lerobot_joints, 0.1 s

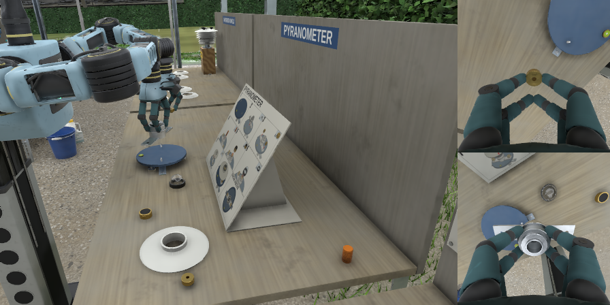R joints 97 28 -89 112 -82 92 20, 382 -36 175, 0 0 -100, -44 -90 0, 31, tips 19 -23 131, 19 24 131, -19 25 131, -19 -23 131. L joints 123 59 -123 118 -78 79 -97, 420 242 149, 0 -1 -100, -86 -51 0, 19, tips 19 18 131, 19 -17 130, -19 -7 127, -19 7 127. Torso joints 721. Base. Camera 434 -1015 498, 16 90 -41, 98 -18 -3
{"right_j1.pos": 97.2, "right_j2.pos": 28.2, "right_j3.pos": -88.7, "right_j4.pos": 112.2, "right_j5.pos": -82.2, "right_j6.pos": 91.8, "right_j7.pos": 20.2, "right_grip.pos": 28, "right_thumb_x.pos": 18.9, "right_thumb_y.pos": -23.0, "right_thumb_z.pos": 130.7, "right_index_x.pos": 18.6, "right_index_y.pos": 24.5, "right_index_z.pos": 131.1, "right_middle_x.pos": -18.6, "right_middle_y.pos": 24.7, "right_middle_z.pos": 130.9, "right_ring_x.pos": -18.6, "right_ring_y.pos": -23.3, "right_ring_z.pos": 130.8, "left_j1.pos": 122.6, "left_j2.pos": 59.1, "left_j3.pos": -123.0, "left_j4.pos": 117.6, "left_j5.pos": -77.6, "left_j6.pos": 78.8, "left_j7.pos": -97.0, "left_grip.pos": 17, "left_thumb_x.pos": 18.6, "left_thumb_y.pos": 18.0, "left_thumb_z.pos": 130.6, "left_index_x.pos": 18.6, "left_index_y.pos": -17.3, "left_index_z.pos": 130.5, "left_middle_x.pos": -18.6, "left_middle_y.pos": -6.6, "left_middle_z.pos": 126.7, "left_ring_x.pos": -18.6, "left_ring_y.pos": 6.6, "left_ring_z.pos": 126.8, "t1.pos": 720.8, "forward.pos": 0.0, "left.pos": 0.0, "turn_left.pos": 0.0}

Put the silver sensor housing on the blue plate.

{"right_j1.pos": 97.1, "right_j2.pos": 28.9, "right_j3.pos": -88.6, "right_j4.pos": 112.2, "right_j5.pos": -82.2, "right_j6.pos": 91.7, "right_j7.pos": 19.5, "right_grip.pos": 15, "right_thumb_x.pos": 18.7, "right_thumb_y.pos": 2.7, "right_thumb_z.pos": 119.9, "right_index_x.pos": 18.6, "right_index_y.pos": -14.5, "right_index_z.pos": 111.1, "right_middle_x.pos": -18.6, "right_middle_y.pos": -14.1, "right_middle_z.pos": 110.9, "right_ring_x.pos": -18.6, "right_ring_y.pos": 14.6, "right_ring_z.pos": 110.8, "left_j1.pos": 122.3, "left_j2.pos": 58.1, "left_j3.pos": -122.9, "left_j4.pos": 117.0, "left_j5.pos": -77.4, "left_j6.pos": 78.6, "left_j7.pos": -96.7, "left_grip.pos": 4, "left_thumb_x.pos": 18.6, "left_thumb_y.pos": 8.3, "left_thumb_z.pos": 127.6, "left_index_x.pos": 18.6, "left_index_y.pos": -2.0, "left_index_z.pos": 124.6, "left_middle_x.pos": -18.6, "left_middle_y.pos": -3.3, "left_middle_z.pos": 125.4, "left_ring_x.pos": -18.6, "left_ring_y.pos": 3.3, "left_ring_z.pos": 125.1, "t1.pos": 720.9, "forward.pos": -10.1, "left.pos": 21.4, "turn_left.pos": 0.4}
